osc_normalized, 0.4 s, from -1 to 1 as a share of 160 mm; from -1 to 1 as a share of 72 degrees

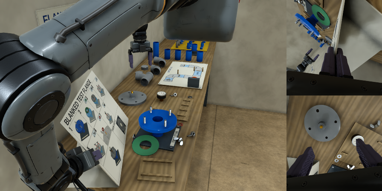R 336 -398 214, 0 0 -100, -81 -59 0, 94. L 279 229 124, 0 -90 -44, 83 24 -50, 8. Base. Camera -63 731 636, 29 -84 -45, -95 -31 -3

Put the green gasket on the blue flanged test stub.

[0.000, 0.000, 0.000, 0.000, 0.000, 0.000, -1.00, 0.290, -0.115, 0.000, -0.001, 0.001, -0.101, 0.87, 0.000, 0.000, 0.000]
